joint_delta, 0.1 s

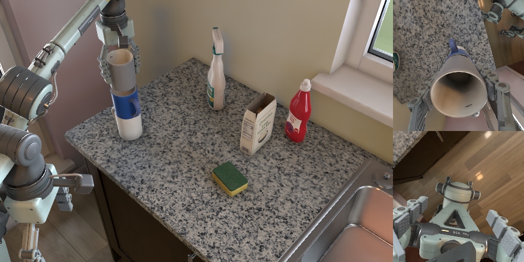R joints 155 14 -100 86 -27 102 -107, 332 29 1142, 0 0 -100, 0 -100 0, 116. L joints 154 2 101 73 25 98 56, 337 566 1120, -1 1 -100, -77 -64 0, 74. Torso joints 228. Camera 615 -332 1781, -5 72 -70, 100 7 0

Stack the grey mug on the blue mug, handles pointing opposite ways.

R500501500502500499500500 L497493508532501473496490 T501
